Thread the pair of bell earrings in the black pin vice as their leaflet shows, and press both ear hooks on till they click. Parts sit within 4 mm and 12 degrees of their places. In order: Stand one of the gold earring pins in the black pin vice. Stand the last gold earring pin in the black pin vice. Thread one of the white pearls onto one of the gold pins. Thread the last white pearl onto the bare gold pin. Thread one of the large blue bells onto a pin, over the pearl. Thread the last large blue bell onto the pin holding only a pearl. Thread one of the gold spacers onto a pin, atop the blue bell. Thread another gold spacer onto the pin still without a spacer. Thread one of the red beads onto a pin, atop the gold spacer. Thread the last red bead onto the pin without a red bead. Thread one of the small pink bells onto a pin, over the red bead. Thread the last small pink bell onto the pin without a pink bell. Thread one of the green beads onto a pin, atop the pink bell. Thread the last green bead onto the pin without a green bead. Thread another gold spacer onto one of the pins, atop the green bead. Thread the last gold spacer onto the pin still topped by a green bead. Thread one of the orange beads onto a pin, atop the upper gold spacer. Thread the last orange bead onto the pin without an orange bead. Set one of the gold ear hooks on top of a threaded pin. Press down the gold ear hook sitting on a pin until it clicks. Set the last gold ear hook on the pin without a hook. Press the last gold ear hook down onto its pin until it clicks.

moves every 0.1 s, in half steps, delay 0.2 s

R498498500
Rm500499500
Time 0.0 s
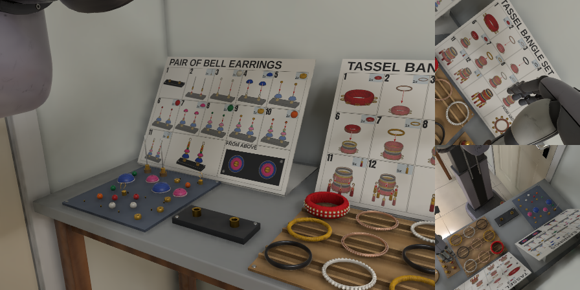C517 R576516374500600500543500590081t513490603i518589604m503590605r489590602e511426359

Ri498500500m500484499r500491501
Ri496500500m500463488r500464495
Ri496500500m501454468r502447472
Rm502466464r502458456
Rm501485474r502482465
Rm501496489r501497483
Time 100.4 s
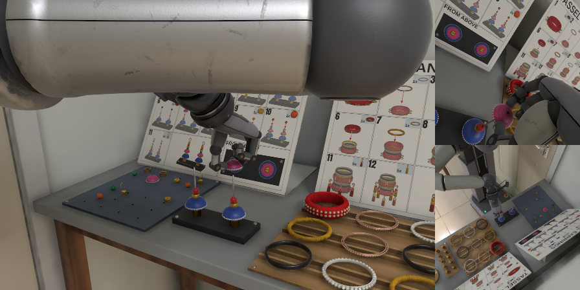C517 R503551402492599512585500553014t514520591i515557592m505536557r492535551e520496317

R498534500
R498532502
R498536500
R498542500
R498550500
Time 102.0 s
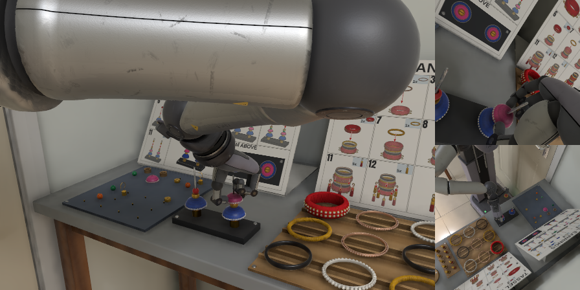C517 R503566402492599512585500553014t514520591i514557592m505536557r492535551e520500320

R500494500t499494500i499506500m500500501r500500501
R498474500t499496500i499506500m500500503r500499502
R498452502m500500504r500499503
R491434511500496500500r500499503e499492492
R482430523500490500500m500500502e501490508
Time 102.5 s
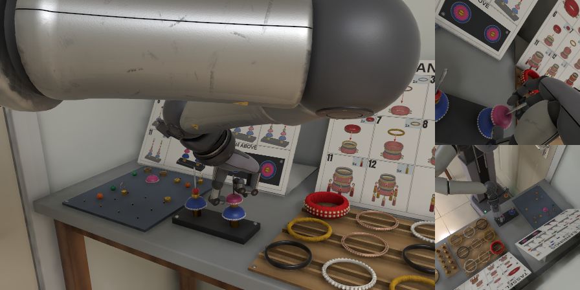C517 R503565402492599512585500553022t513515591i514562592m505536558r492535551e520499319

R463442547500478500500i500499500r500500502
R447460572500466500500m500500501
R433482589498458500500
R427498600500454500500
R423510600500454500500i500500499
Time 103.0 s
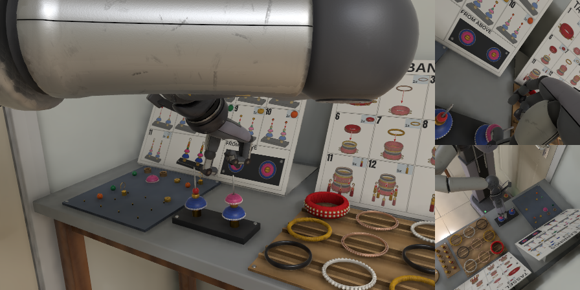C517 R499553408491599511579500561024t513514591i513564592m505536562r492533555e520497323

R423516600500454500500e485510595
R423522600500452500500e477514598
R423526602500452500500e473518594
R423530602502452500500
R423534602502454500500
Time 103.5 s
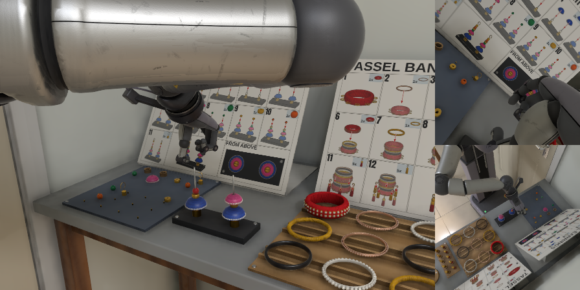C517 R485555427488599507557501582023t513514591i514564591m505536562r492534555e518498342

R423540600502454500500
R423546600502454500500
R425552596502454500500e439528589
R431554590502458500500e434534583
R447554570502468500500
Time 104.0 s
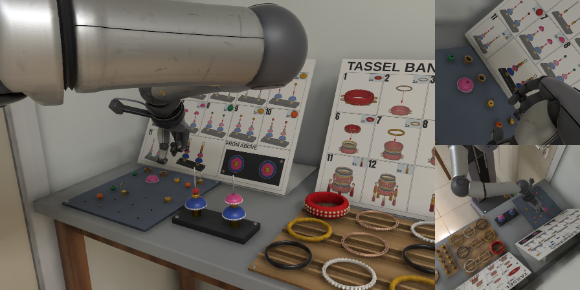C517 R470562447487599503528501596023t513514591i514564591m505536562r492534555e510501362

R463546547502478500500
R480532526
hold
hold
R498502500
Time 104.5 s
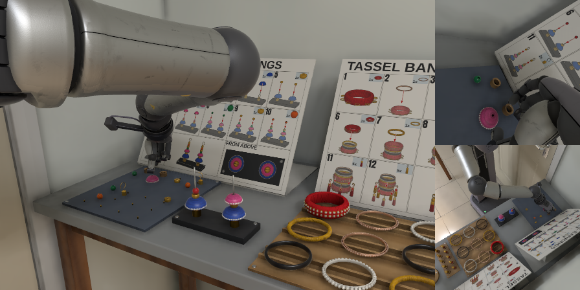C517 R460572460486599500507501600023t513514591i514564591m505536562r492534555e500506374

hold
hold
R496514498
R492526497
R492536497
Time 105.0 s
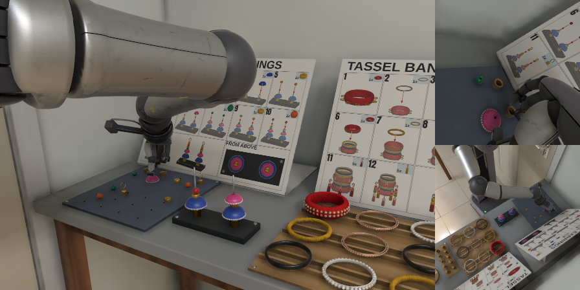C517 R460573461486599501506500600023t513514591i514564591m505536562r492534555e499507374

R494532498
R496522498
hold
R498504498
hold
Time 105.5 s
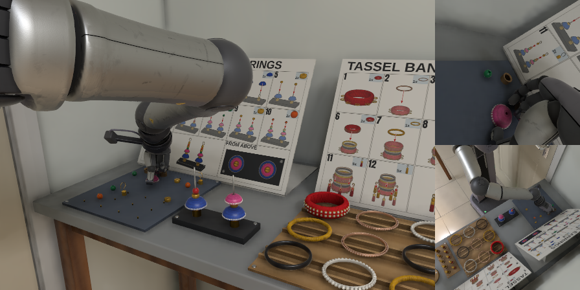C517 R459579461486599501506500600023t513514591i514564591m505536562r492534555e498510375

Rt501500500
hold
Rt501504500i500496500
R498500500500498500500
Ri501495500
Rt500502500i500496500
Rt500502500i500496500
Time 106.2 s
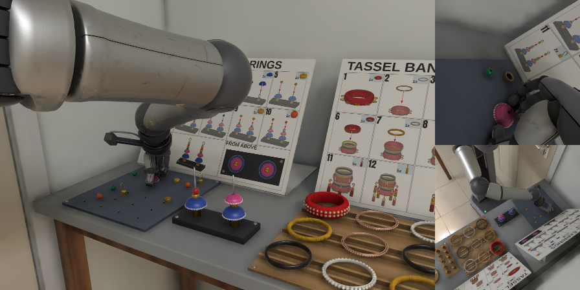C517 R459579461486599501506500600019t514517590i514561591m505536562r492534555e497510375

Rt500503500i500496500
Rt500501500i500500501
Ri500498500m500500499r500500499
Ri500498499m500500498r500500498
Rt500503499i500496499m500500497r500500497
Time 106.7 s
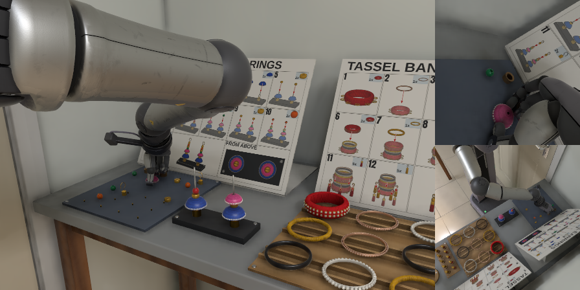C517 R459579461486599501505500600015t514519590i514557592m505536562r492534555e497510375

R500498498m500500497
R504488494500502500500i500497499r500500498
R509478485500504500500t500502499m500500498r500501498
R514468471500506500500
R521462458500506500500e539484461
R526462450500508500500
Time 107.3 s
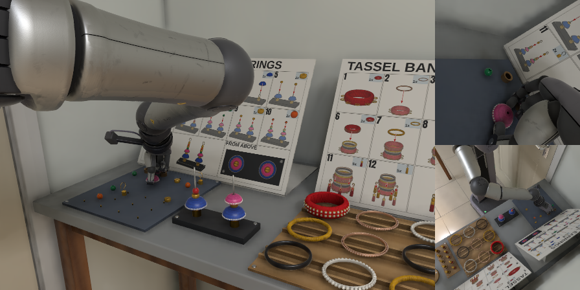C517 R459578460486599500506500600014t514520591i514557592m505536558r492534552e498509374

R530462446500508500500
R530464444500508498500
R530466444500508500500
R530468444500508500500
R530466444498508500500
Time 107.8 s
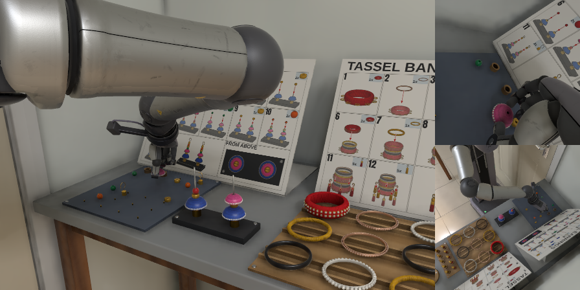C517 R465571451486599502511500599014t514520591i514557592m505536557r492535551e507505365

R530466444498508500500
R530466444498508500500
R530468444500510500500e528486440
R530468444500510500500e525488438
R530466444500508500500e521490438
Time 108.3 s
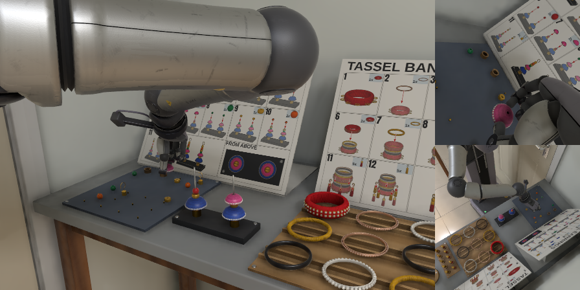C517 R471565440486599502517500599014t514520591i514557592m505536557r492535551e513501355

R530466444500508498500
R530468444500508498500
R530468444500508500500
R530470444498508500500
R530470444498508500500
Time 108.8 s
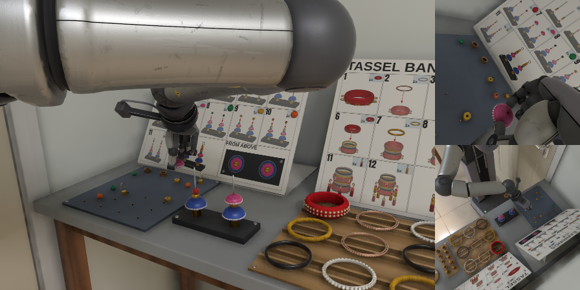C517 R478558429487599503523500597014t514520591i514557592m505536557r492535551e518499342

R528472446498508500500
R526474448500508500500
R523478456500508500500
R517486465
R510492479
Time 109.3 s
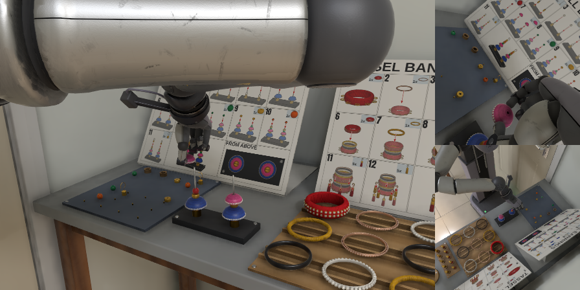C517 R484553418487599504528500596014t514520591i514557592m505536557r492535551e520496329

R505496490
hold
hold
hold
R498514498
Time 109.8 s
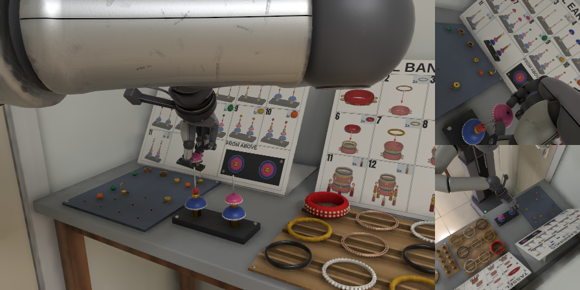C517 R487551413487599504530500595014t514520591i514557592m505536557r492535551e520495323

R500528498
R500534498
R500532500
R498536500
R498544500
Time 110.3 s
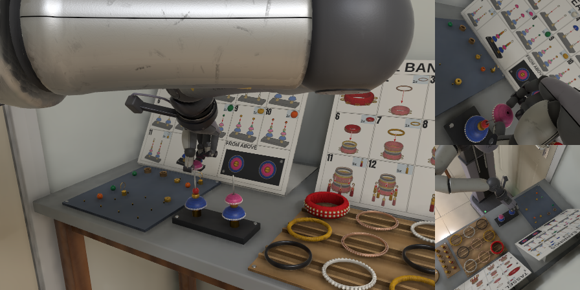C517 R487555413487599504530500595014t514520591i514557592m505536557r492535551e520496323

R498550500
R498552500e499522508
R498540500
hold
hold
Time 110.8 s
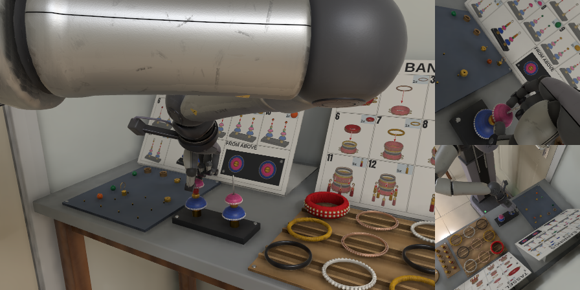C517 R487564413487599504530500595014t514520590i514557592m505536557r492535551e520499325

hold
hold
Rt500501500
Rt500501500i500499500
Rt500499500i500501500
Rt500497500i500503500
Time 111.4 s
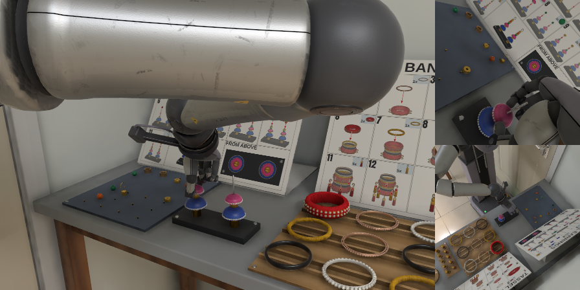C517 R487566413487599504530500595014t514520591i514557592m505536557r492535551e520500325

Rt500496501i500504500
R498494500t499495500i499506500m500500501
R498476500m500500503r500499502
R496454502t500498499m500500504r500499503
R489446511r500500504
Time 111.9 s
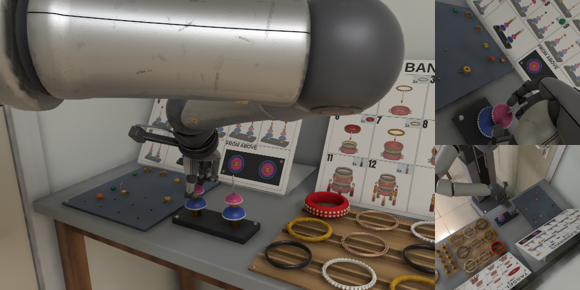C517 R487566413487599504530500595020t513516591i514562592m505536557r492535551e520500325

R478452528m500500502
R460474555
R444496580500502500500
R431512599e478516628
R424520606e466522635
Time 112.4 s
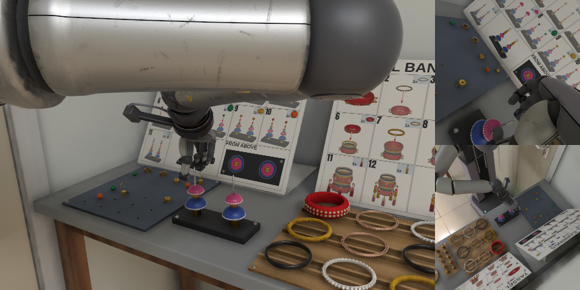C517 R484558416487599504530500595024t514514590i513564592m505536562r492534555e520498329

R422524608e458524630
R420528608e447528624
R420530608
R420532608
R422532608
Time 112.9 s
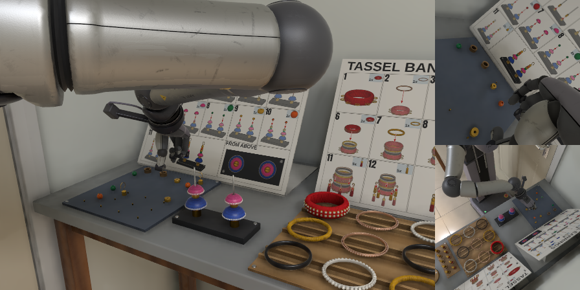C517 R471562437487599504531501595024t514514590i513564592m505536562r492534555e514501354

R422534608
R424534604e405530593
R429534598e402534582
R440530581
R456526559
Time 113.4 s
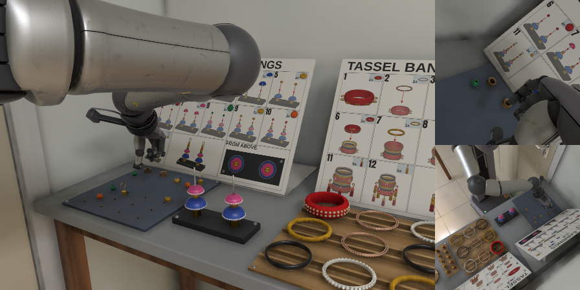C517 R455568458487599503531501595024t514514590i513564592m505536562r492534555e498506375

R474516534
R487508517
hold
hold
hold
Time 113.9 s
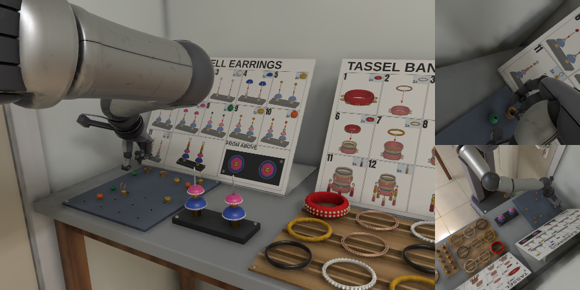C517 R447573470487599504531501595024t514514590i513564592m505536562r492534555e485510384

hold
R500506498t501508500i501495500
R500514498t501510500
R500522498i501495500
R498524498t500499500i501495500
R498524498t499498500i500495500
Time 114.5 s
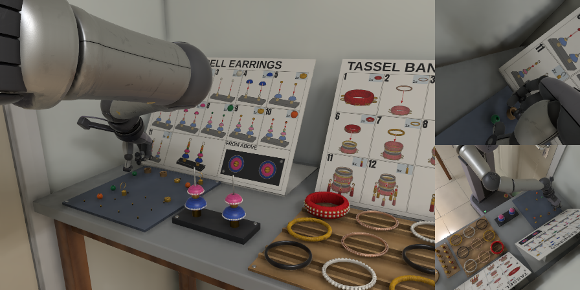C517 R447575470487599504531500595014t514522590i514560592m505536562r492534555e485510384

R498522498t500499500
R500516498t500503500
Rt500501499i500497499
Rt500502500i500500499
hold
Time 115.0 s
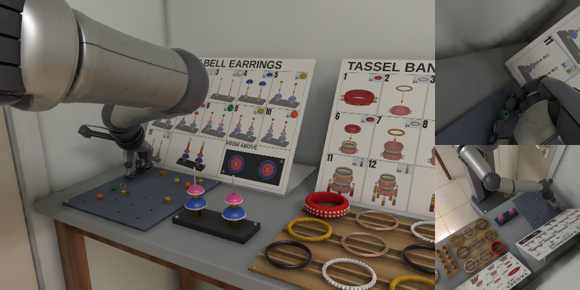C517 R447579470487599504531500595011t514523591i514555592m505536562r492534555e484513384

Ri500501500
Rt500501500
Rt500503500i500497501
Rt500504500i500496500
Ri500495500
Rt500503500i500495500
Ri500495500
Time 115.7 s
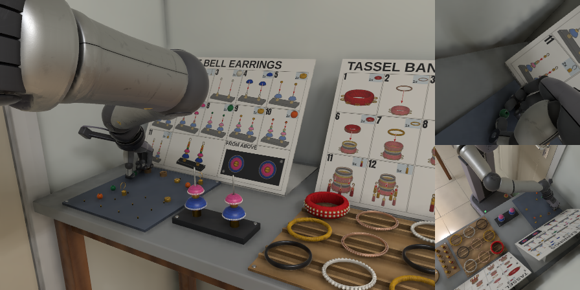C517 R447579470487599504531500595005t514527590i515552592m505536562r492534555e484513384

Rt500499500i500497500
Rt500499499i500498499
Rt501501498i501498498m500500498r500500498
Rt501504498i501496498m500500497
Rr500500498
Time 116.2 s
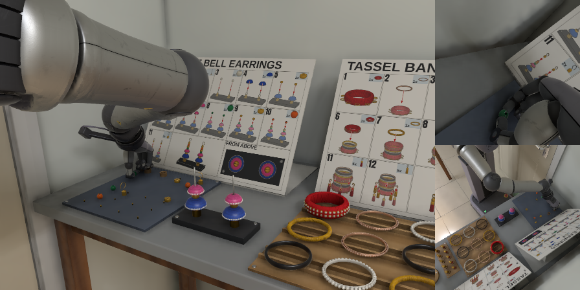C517 R447579470487599504531500595003t514527590i515548592m505536562r492534555e484513384

R498494498m500500497r500500498
R505480492500502500500r500500498
R515462481m500500498r500500498
R535448457500506500500m500501498r500500498
R553442434500508500500e580468450
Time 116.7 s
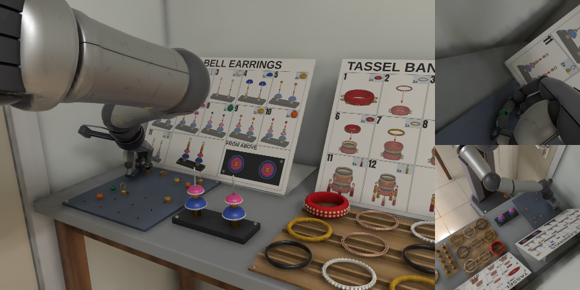C517 R447578469487599504532500595002t515528590i516547591m505536557r492534552e484512384

R568442415500510500500e593470431
R575444406500510500500
R579448402500510500500
R581452400500510500500
R580456398498512500500e573472400
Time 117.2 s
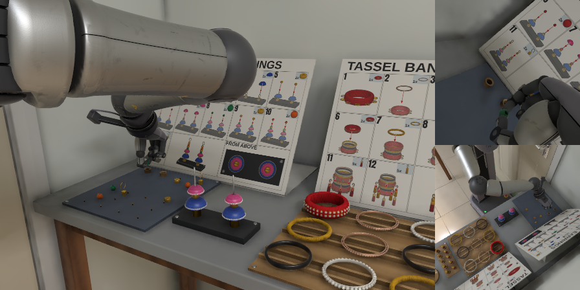C517 R457569458487599505536500593002t515528590i516547591m505537556r492534550e499507374

R580458398498512500500e566474393
R582460397498512500500e559478383
R582462397498510500500
R582464395498510498500
R580466398498510498500
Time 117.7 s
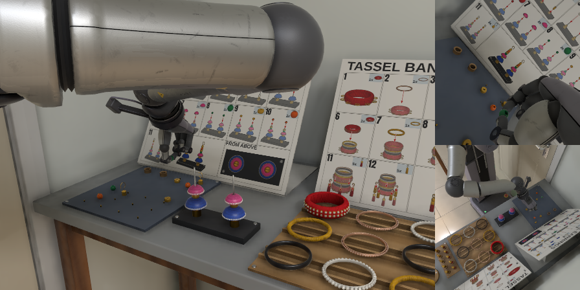C517 R474560438487599506543500590002t515528590i516547591m505537556r492534550e514501354

R580468398498512500500
R580470398500512500500
R581474400500512500500
R577478404500510500500
R564488419498508500500
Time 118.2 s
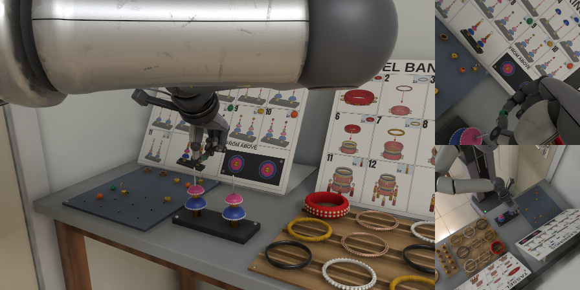C517 R493553416488599507551500586002t515528590i516547591m505537556r492534550e520496329

R548496440498506500500
R527502464
hold
hold
hold
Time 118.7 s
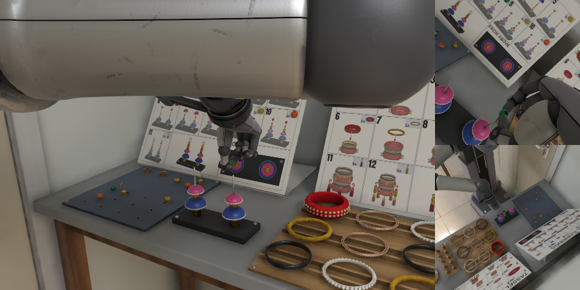C517 R503551403488599507555500584002t515528590i516547591m505537556r492534550e518496309

hold
R498508500
R498518500
R498522500
R498524500
R500532500
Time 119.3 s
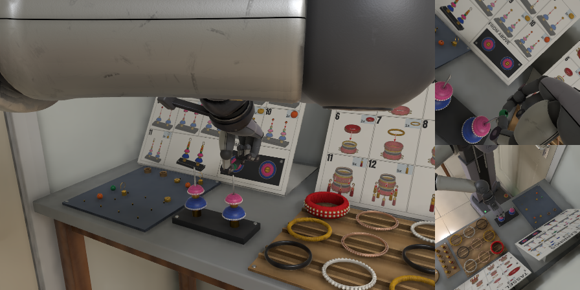C517 R504553402488599507555500584002t515528590i516547591m505537556r492534550e518496308

R500540500
R498544500
R498542500
R498530502
R498516500
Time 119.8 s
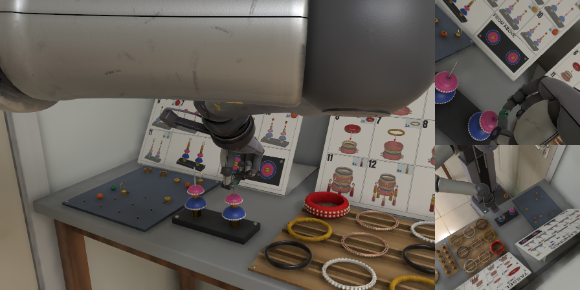C517 R504559402488599507555501584002t515528590i516547591m505537556r492534550e519497309

hold
hold
hold
hold
Rt500501500i500498499
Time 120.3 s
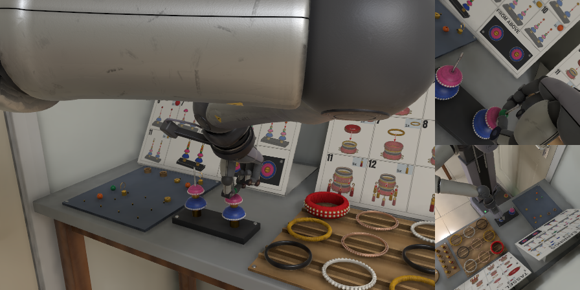C517 R504563402488599507555501584002t515528590i516547591m505537556r492534550e519498310

Rt500499500i500499500
Rt500498500i500502500
R498494502t500497500i500503500
R498474502t500496500i500504500
R494452504t500498500i499505500m500500501r500500501
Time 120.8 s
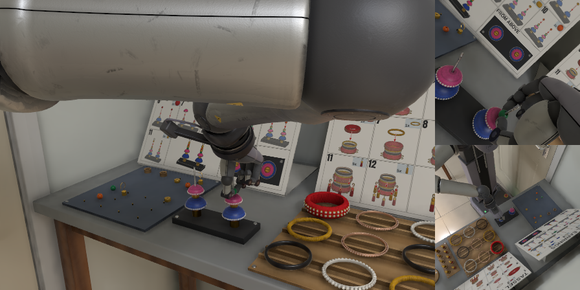C517 R504563402488599507555501584005t515526590i516549592m505537556r492534550e519498310

R473440518i499504500m500499504r500500503
R447442538m500500505r500499504e507496544
R416460560m500500504e512500585
R397480576m500500503r500500502e511502620
R386498583e503506640
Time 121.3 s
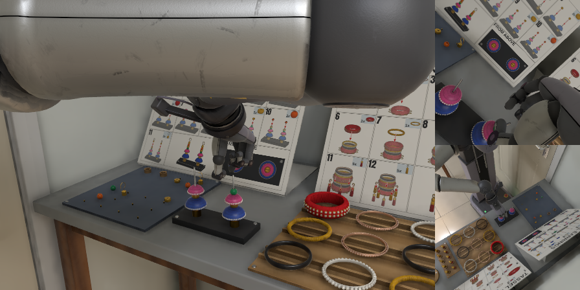C517 R499554405488599507555500584010t515523590i515554592m505537560r492534553e519496312

R380512585r500500501e488512655
R378520587e476516656
R378528585e461522653
R380532585e449526646
R380536585502500500500e434534639
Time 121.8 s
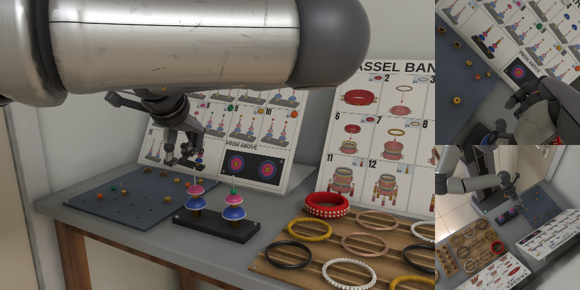C517 R480554420488599507555501584010t515523590i515555592m505536562r492534555e519498339

R380540583
R382544583
R386552579
R395558572e407542591
R418556556e421542566
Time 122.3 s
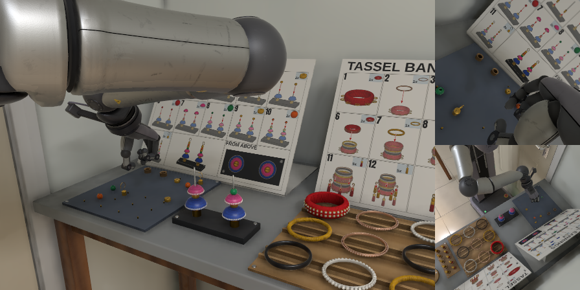C517 R455563438488599507555501584010t515523590i515555592m505536562r492534555e506504366

R443550538
R467534521
R485518509502500500500
hold
hold
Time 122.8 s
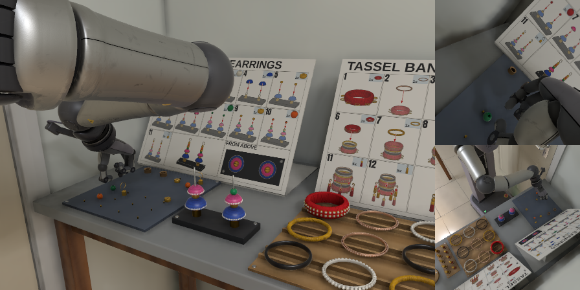C517 R441573448488599507555501584010t515523590i515555592m505536562r492534555e492510379

hold
R494514500
R490526503
R488534503
R490532503
R494524500
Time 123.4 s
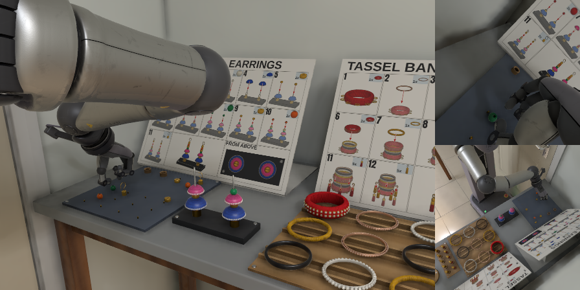C517 R440575448488599508555500584010t515523590i515555592m505536562r492534555e491512380

hold
hold
hold
hold
Rt500504500i501495500
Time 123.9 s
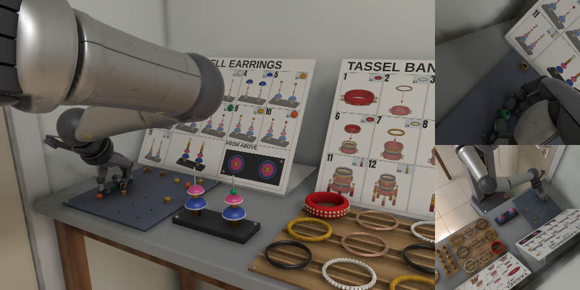C517 R439579449488599508555500584010t515523590i515554591m505536562r492534555e489514380

hold
Ri500495500
Rt500502500i500495500
Rt500502500i500495500
Rt500498500i500499500
Rt500501499i500498498m500500499r500501499
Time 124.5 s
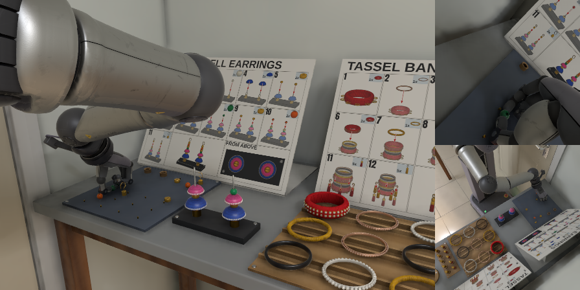C517 R439579449488599508555500584003t515527590i515548592m505536562r492534555e489514380

Rm500500497r500500497
Rt500504499i500497499
R500496500m500500497r500500498
R500480498m500500497r500500498
R506460496
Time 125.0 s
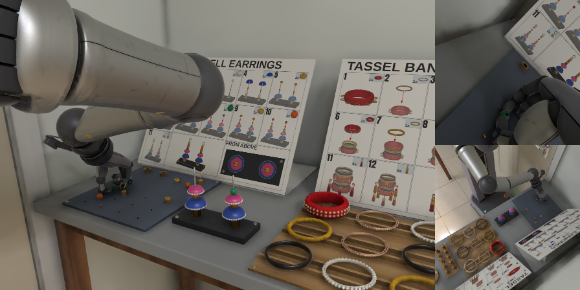C517 R439579449488599508555500584002t514527590i515547591m505537559r492534552e489514380

R525442480t501504499i501497499m500500498r500501498e537472481
R547434464e555470464
R568434447
R582438438
R589444431
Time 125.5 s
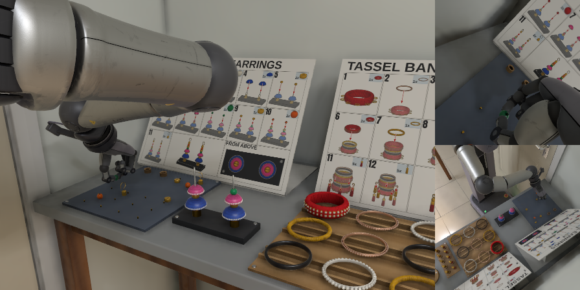C517 R444571445488599508555500583002t515528590i516547592m505537556r492535550e493510378

R593448427
R595452427e571468398
R595452427e566470389
R595456427e557476381
R595458425
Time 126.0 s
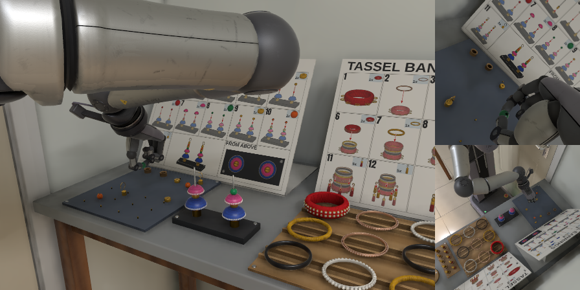C517 R460561434488599508555500584002t515528590i516547592m505537556r492535550e509502362

R595462427
R589466429
R574476442
R555484456
R534492473
